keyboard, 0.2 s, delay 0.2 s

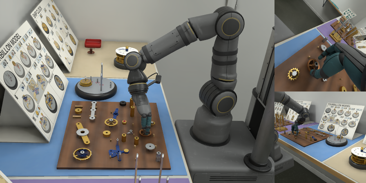R 64 589 846, 9 100 1, 16 0 -99, 23, tips 13 14 104, 12 63 105, 5 37 62. Base. Camera 1477, 3 47 88, 100 -6 0

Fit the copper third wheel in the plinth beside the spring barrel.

> x9 thumb 0 2 0 index 0 -3 0
